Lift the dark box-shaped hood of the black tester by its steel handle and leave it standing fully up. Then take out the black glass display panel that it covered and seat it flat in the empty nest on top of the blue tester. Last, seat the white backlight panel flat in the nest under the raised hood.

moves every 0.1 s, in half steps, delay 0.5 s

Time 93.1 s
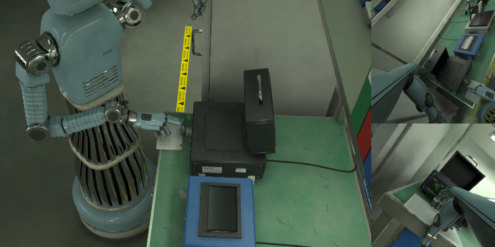C549 R475830530528596498596472495093t516534629i526642627m507645627r490564560l478562553e352804516 L489698558463591520420458544108t516477626i525345627m506345627r489344622l472344603e484678631

R499480499500500503500
R497476500501500504500
R499484501500500503500
hold
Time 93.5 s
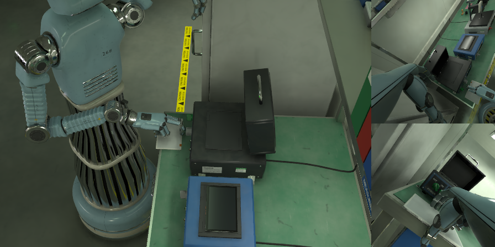C549 R474830530526596499596474495089t516536630i525641628m507643628r490565558l478563551e353804516 L489698558463591520420458544108t516477626i525345627m506345627r489344622l472344603e484678631

hold
R499472499501500504500
R497444500501502510500
R497428500501502513500
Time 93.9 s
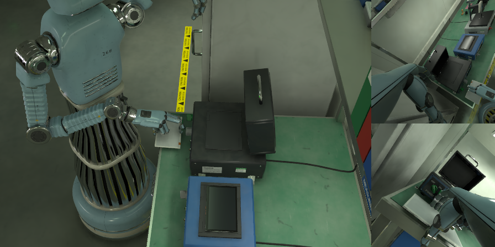C549 R474825530523597499597477495089t516536630i525641628m507643628r490565558l478563551e354804515 L489698558463591520420458544108t516477626i525345627m506345627r489344622l472344603e484678631

R497420500501500513500
R496416501500500514500
R497414500501502516500e595492475
R501414499501502516500e614478449
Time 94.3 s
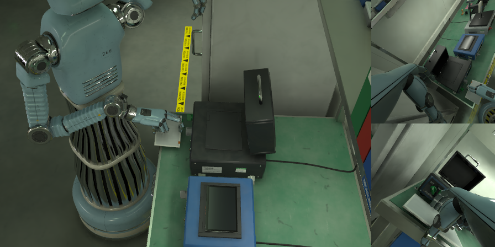C549 R473821530521598499598479495089t516536630i525641628m507643628r490565558l478563551e358805514 L489698558463591520420458544108t516477626i525345627m506345627r489344622l472344603e484678631

R510420496500500514500e623464440
R536438488500500511500e613454439
R561460480500500508500e595446437
R574482476e569446436
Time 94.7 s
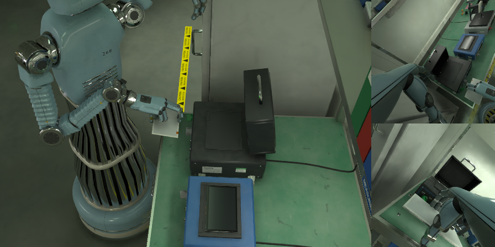C549 R472804530511599500599489494089t516536630i525641628m507643628r490565558l478563551e374804511 L489698558463591520420458544108t516477626i525345627m506345627r489344622l472344603e484678631

R577496473e548450437
R577502470e541448441
R578502472e536444446
R578504472e536442451
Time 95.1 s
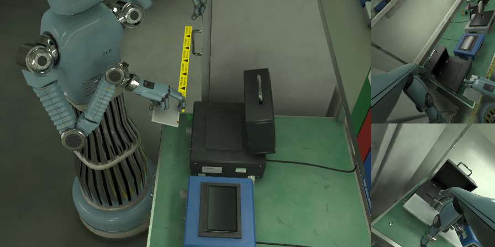C549 R475790529502600500600498493089t516536630i525641628m507643628r490565558l478563551e393798501 L489698558463591520420458544108t516477626i525345627m506345627r489344622l472344603e484678631

R578502472e538440458
R578504472e536438465
R578502472e536446482
R576502472e534464501
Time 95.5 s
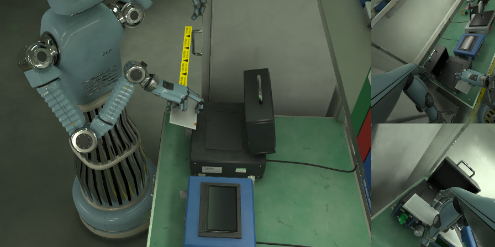C549 R494788523499600499600501493089t516536630i525641628m507643628r490565558l478563551e409783485 L489698558463591520420458544108t516477626i525345627m506345627r489344622l472344603e484678631

R571504476e532476511
R553514483
R531522489
R513516493
